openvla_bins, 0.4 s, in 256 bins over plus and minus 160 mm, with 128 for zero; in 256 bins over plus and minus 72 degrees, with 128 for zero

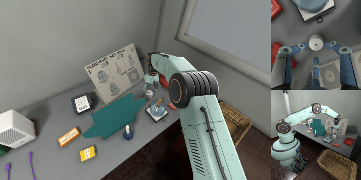R 104 -9 824, 0 64 77, -95 -23 19, 53, tips 0 -34 147, 30 17 147, -30 17 147. Base. Head 17 50. Camera 720, 0 -64 -77

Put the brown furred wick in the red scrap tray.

140 123 63 140 150 160 41 128 137 125 117 122 123 138 122 123 128 128 128 128 128
